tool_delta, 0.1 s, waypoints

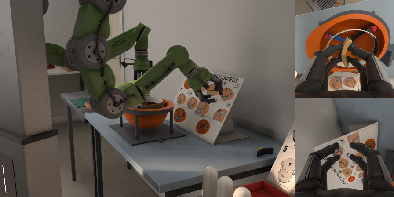R 261 259 1227, 63 64 43, -71 71 -1, 25, tips 18 -21 146, 18 20 146, -18 20 147, -18 -20 147. L -31 272 1381, -1 100 0, -24 0 97, 6, tips 18 11 146, 18 -10 146, -18 -11 146, -18 11 146. Base. Camera 1293, 0 22 98, 100 2 0

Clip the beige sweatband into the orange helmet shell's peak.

R501499500500500498501t500500500i500500500m500501500r500500500 L466445516500499481494t500474485i500537476m500536476r500463476 B500500500
